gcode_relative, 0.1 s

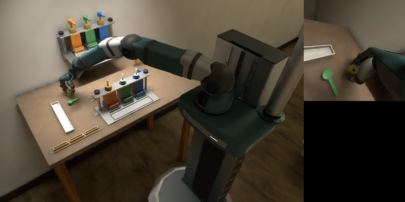R 383 -691 876, 0 0 -100, 40 -92 0, 28, tips 16 23 124, 21 66 125, 4 66 125. Base. Camera 641 368 1720, -46 -58 -67, -79 61 2

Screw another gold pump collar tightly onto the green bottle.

G91 G1 X-0.1 Y0.3 Z22.6 A0.0 B0.0 C0.0 S13.0
